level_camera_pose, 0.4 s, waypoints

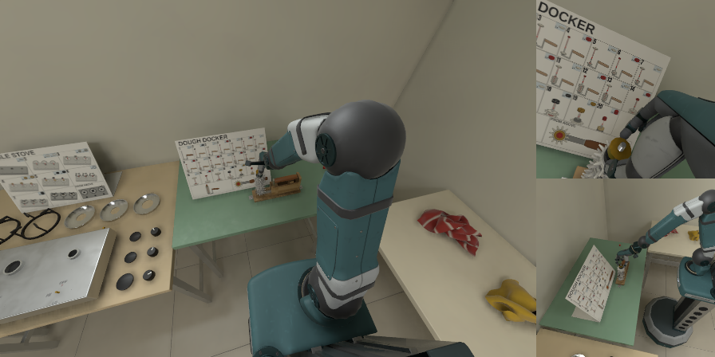R -40 589 536, -29 96 2, 3 -1 100, 20, tips 15 22 124, 15 69 125, 6 45 62. Base. Head -10 50. Camera 778, 0 77 64, 100 0 0
R490647384471596502503499600020t500500500i500500500m500500500 B500500500 E500500

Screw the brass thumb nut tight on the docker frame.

R489647384517598514438500579021t500499500i500502500m500499509 B500500499
